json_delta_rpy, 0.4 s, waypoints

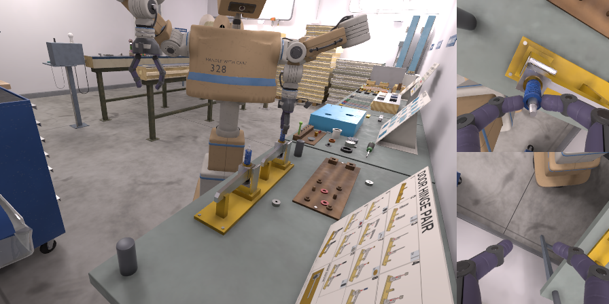R 357 -291 1147, 0 0 -100, 12 99 0, 50, tips 0 -33 146, 0 33 147. L 273 225 980, 1 2 -100, 100 -7 1, 16, tips 0 16 129, 0 -17 131. Base. Camera 1217 -6 1311, -91 1 -42, -2 100 8

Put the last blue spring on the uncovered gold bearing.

{"right": {"position": {"x": 0.0, "y": 0.8, "z": 0.2}, "rotation": {"roll": -0.1, "pitch": 0.0, "yaw": 0.4}, "thumb": {"thumb_x": 0.0, "thumb_y": -0.6, "thumb_z": -0.8}, "index": {"index_x": 0.0, "index_y": -0.2, "index_z": 0.2}}, "left": {"position": {"x": 1.5, "y": 0.8, "z": -0.1}, "grip": 0.01, "thumb": {"thumb_x": 0.0, "thumb_y": -2.0, "thumb_z": -1.0}, "index": {"index_x": 0.0, "index_y": 4.0, "index_z": -1.0}}, "base": {"forward": 0.3, "left": -0.7, "turn_left": 0.0}}
